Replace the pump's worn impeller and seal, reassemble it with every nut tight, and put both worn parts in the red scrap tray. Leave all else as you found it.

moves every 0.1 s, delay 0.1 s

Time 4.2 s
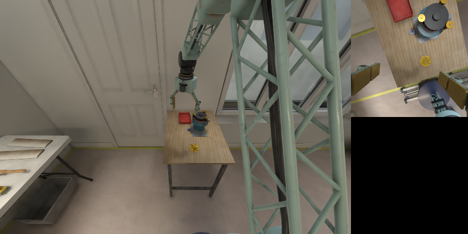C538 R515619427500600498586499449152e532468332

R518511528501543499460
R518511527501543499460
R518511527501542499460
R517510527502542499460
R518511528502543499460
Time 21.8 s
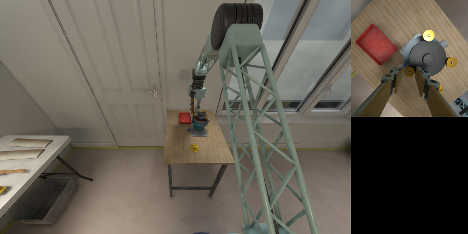C538 R540651465500600500557500418037e544500368

R500500500500542500500
R500500500500542500500
R500500500500534500481
R500500500500518500500
hold
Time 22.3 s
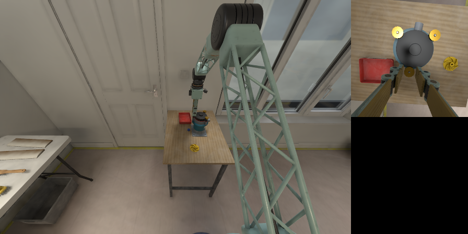C538 R540651465500600500488500401037e544500368

hold
hold
R500500500500500500500
R500500500500492500500
R500500500500476500500
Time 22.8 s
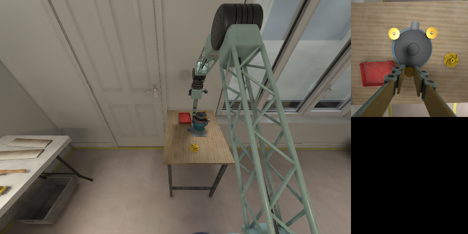C538 R540651465500600500483500401027e544500368

R500500500500463500500
R500500500500459500500
R500500500500458500500
R500500500500458501500
R500500500500458501500
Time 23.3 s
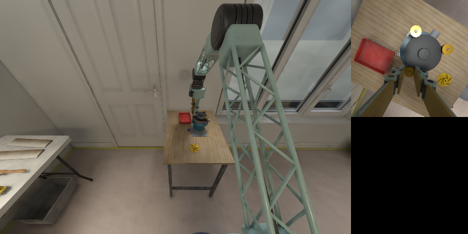C538 R540651465500600500542500409027e544500368

R500500500500458500500
R500500499500457500500
R500500499500457500500
R500500499500458500500
R500500499500458500500
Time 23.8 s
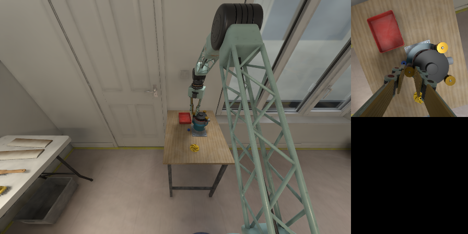C538 R540651465500600500593500464027e544500368

R500500499500458500500
R500500499500458500500
R500500499500458500500
R500500499500458501500
R500500499500457501500
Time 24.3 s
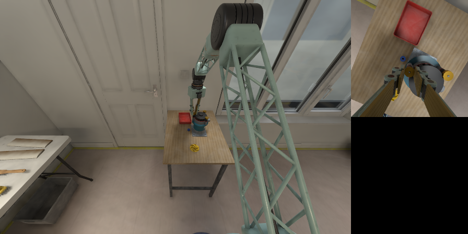C538 R540651465500600500593500538027e544500368

R500500499500457500500
R500500500500458500500
R500500500500458500500
R500500500500458500500
R500500500500458500500
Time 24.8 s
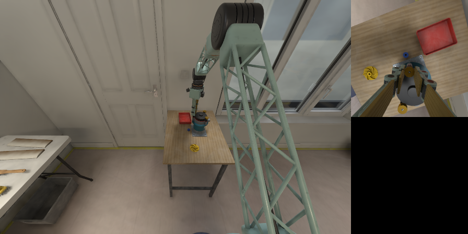C538 R540651465500600500540500591027e544500368

R500500500500458500500
R500500500500458500500
R500500500500458500500
R500500500500458500500
R500500500500457500500
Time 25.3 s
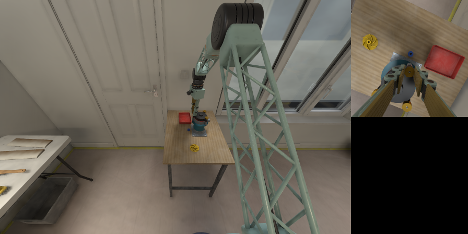C538 R540651465500600500466500594027e544500368

R500500500500457500500
R500500500500458500500
R500500500500458500500
R500500500500458500500
R500500500500468500500
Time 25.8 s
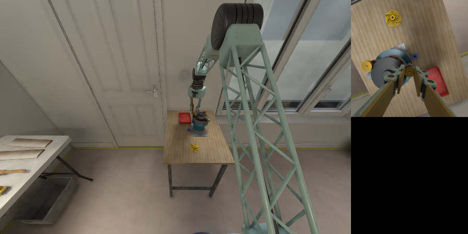C538 R540651465500600500410500544027e544500368

R500500500500485500500
hold
hold
R500500500500500500510
hold
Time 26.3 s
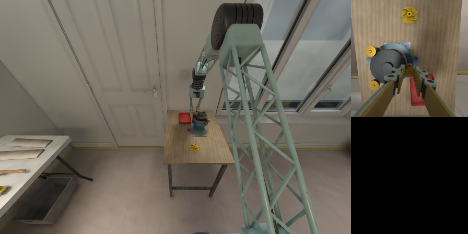C538 R540651465500600500401500517027e544500368

hold
hold
R500500500500504500500
R500500500500519500500
R500500500500534500500
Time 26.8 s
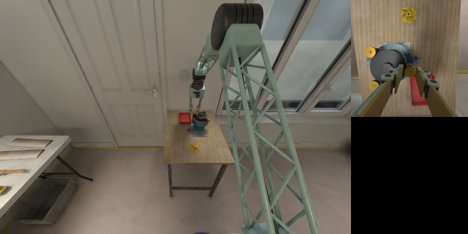C538 R540651465500600500402500521037e544500368

R500500500500541500500
R500500500500542500500
R500500500500542500500
R500500500500542500500
R500500500500543500500
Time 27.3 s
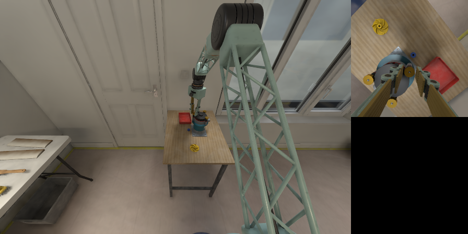C538 R540651465500600500442500582037e544500368

R500500500500542500500
R500500500500542500500
R500500500500542500500
R500500500500543500500
R500500500500542500500
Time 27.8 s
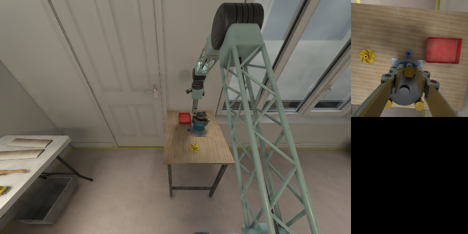C538 R540651465500600500515500599037e544500368

R500500500500542500500
R500500500500542500500
R500500500499542500500
R500500500499542500500
R500500500500542500500
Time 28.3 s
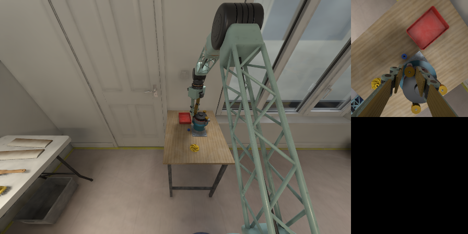C538 R540651465500600500579500561037e544500368

R500500500500542500500
R500500500500542500500
R500501500500542500500
R500500500500542500500
R500500500500542500500
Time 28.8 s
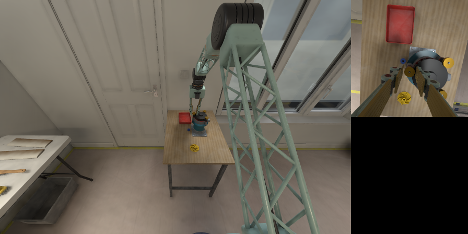C538 R540651465500600500599500489037e544500368

R500500500500542500500
R500500499500543500500
R500500500500543500500
R500500500500542500500
R500500500500542500500
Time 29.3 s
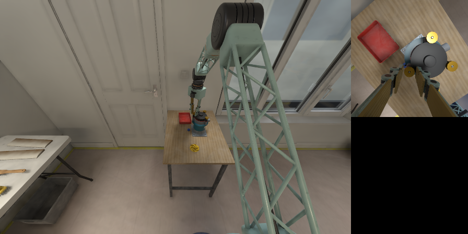C538 R540651465500600500564500423037e544500368

R500499500500542500500
R500500500500542500500
R500500500500542500500
R500500500500536500481
R500500500500520500500
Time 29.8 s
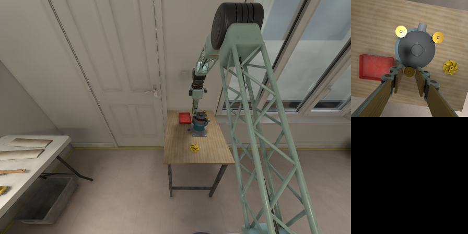C538 R540651465500600500494500400037e544500368

hold
hold
hold
hold
R500500500500494500500
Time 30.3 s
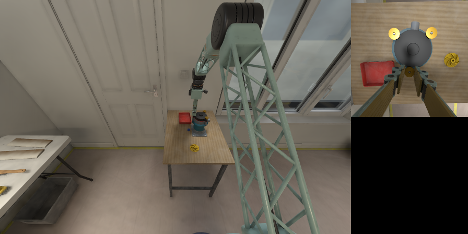C538 R540651465500600500483500401027e544500368

R500500500500479500500
R500500500500465500500
R500500500499459500500
R500500500499458500500
R500500500500458500500
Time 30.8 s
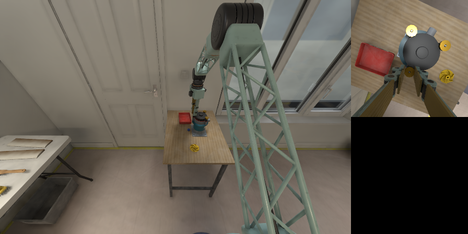C538 R540651465500600500532500405027e544500368

R500500500500458500500
R500500500500458500500
R500500500500458500500
R500500500500459500500
R500500500500459500500
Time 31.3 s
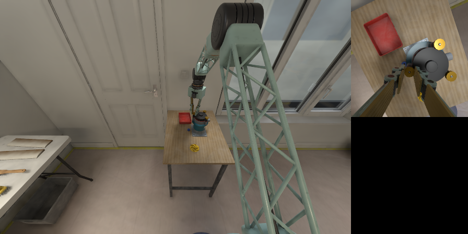C538 R540651465500600500589500454027e544500368

R500500500500458500500
R500500500500458500500
R500500500500459500500
R500500500500459500500
R500500500500458500500
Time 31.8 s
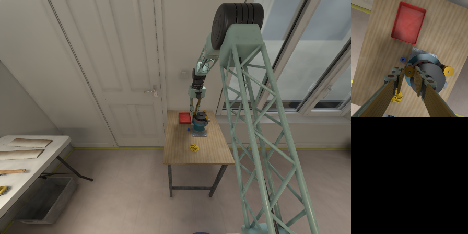C538 R540651465500600500597500526027e544500368

R500500500500458500500
R500499500500458500500
R500499500500458500500
R500499500500458500500
R500499500500459500500
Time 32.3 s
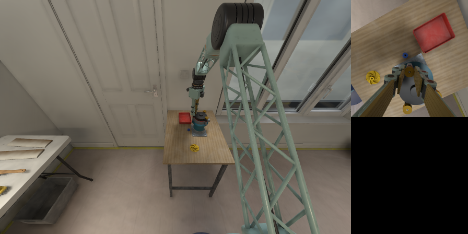C538 R540651465500600500552500586027e544500368

R500499500500459500500
R500499500500459500500
R500499500500458500500
R500499500500458500500
R500499500500458500500
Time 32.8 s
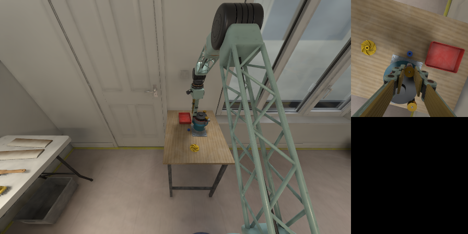C538 R540651465500600500480500598027e544500368

R500499500500458500500
R500499500500458500500
R500500500500459500500
R500500500500459500500
R500498500500469500500
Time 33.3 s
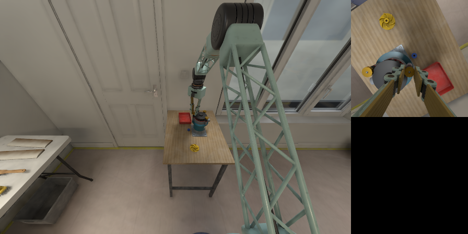C538 R540651465500600500418500557027e544500368

R500496500500485500500
R500496500
hold
hold
hold
R500490500
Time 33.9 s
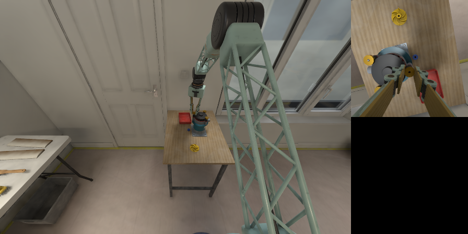C538 R540649465500600500408500539027e544499367

R499480500500503500500
R491474501500515500500
R481479503500529500500
R469489505499536500500
R462497507499537500500
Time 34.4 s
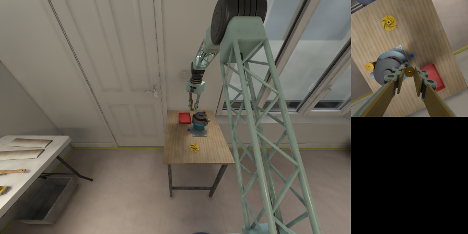C538 R535640466500600500422500563027e542496364

R461505508500538500500
R464509506500538500500
R468512505501538500500
R471515505501538501500
R476521505501539501500
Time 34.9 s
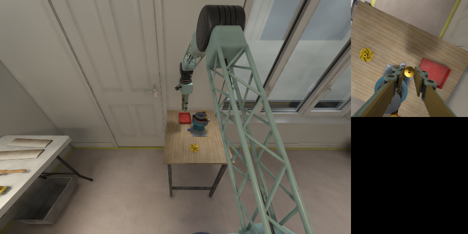C538 R517643470501600499480501598027e532501368

R480525504501540501500
R484531503501540501500
R488535502501540500500
R493539501501540500500
R496543500501540500500
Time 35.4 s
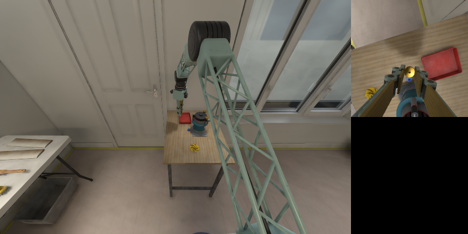C538 R508659471501600499549500587027e526510373

R499546500501540501500
R500547500501540501500
R501546500501540500500
R500546500501540500500
R500543500501535500500
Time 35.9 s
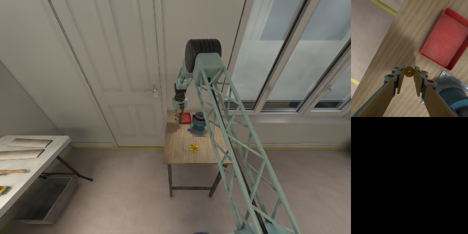C538 R508683471500600499595500532027e524522381

R500537500501527500500
R500529499501516500500
R500520500
R500512500
hold
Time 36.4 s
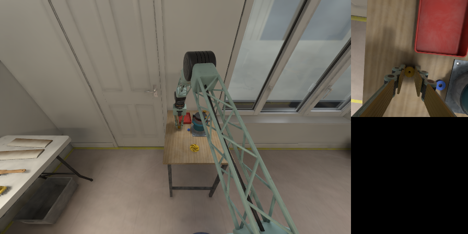C538 R508699471500600500600500499027e523533386

R500500500500500500500
hold
R500500500500500500517
hold
hold
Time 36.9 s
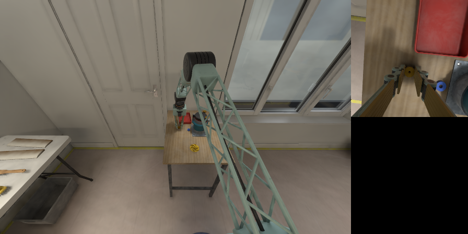C538 R507699471500600500600500499031e523534387

hold
hold
R500491499
R500476499
R500459500500508500500
R500448501500521500500
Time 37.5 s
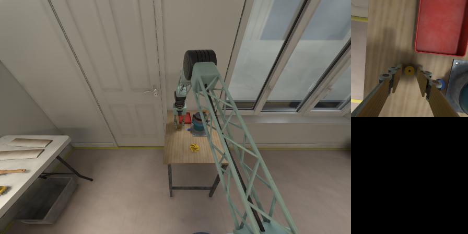C538 R508695471500600500600500499044e523531385

R500443501499532500500
R500441500499538500500
R501444499499540500500
R503446498499540500500
R509450497499540500500
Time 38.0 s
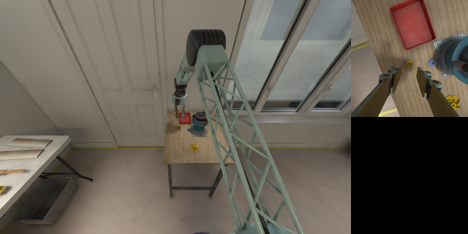C538 R508667471500600501585501447044e525514376

R515457496498540500500
R522465493498540501500
R528473490499540500500
R536480487499540500500
R542486485499540500500
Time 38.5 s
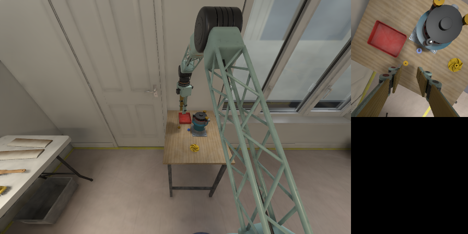C538 R516646468500600501528501404044e531501367

R548493484499540500500
R552497481499540500500
R554499481499540499500
R556500480499540499500
R555500481499540499500
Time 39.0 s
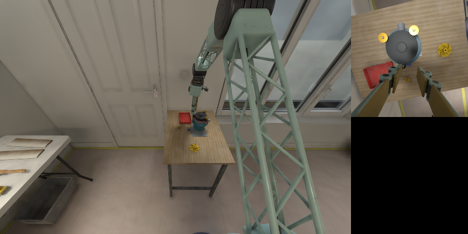C538 R541642459499600501457500410044e545491361

R555500480499540499500
R544505484499536499500
R529514490499530499500
R514515495499520499500
R504509498499509498500
